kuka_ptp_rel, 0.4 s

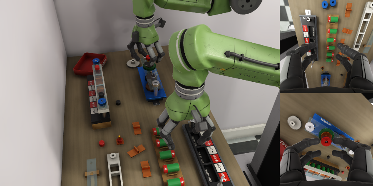R joints 6 -24 58 68 135 127 6, 440 -233 106, 0 0 -100, -55 84 0, 29, tips 18 -22 130, 18 23 131, -18 22 130, -18 -22 131. L joints -5 -28 61 77 125 141 -49, 421 166 151, -1 0 -100, 100 1 -1, 56, tips 18 36 147, 18 -36 147, -18 -36 147, -18 36 147. Torso joints 821. Base. Camera 587 585 683, -11 -74 -66, -98 17 -3

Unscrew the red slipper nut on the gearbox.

R: PTP_REL {A1 2.11, A2 3.78, A3 -6.96, A4 5.12, A5 -2.52, A6 3.35, A7 46.68}
R: GRIP(28.6)
L: GRIP(56.3)
